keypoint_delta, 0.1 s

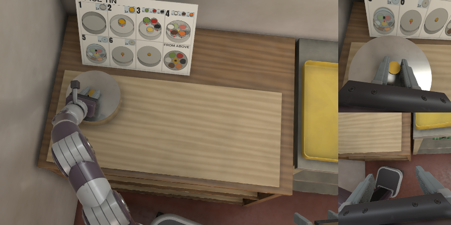R 420 1144 43, -19 90 39, 98 18 7, 94. L -260 1316 478, 20 70 69, 96 0 -28, 27. Base. Camera 1423, 1 96 29, 100 -1 0

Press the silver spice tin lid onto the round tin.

R500500499500500501500500501 L501500501538500487461501510 B500500500
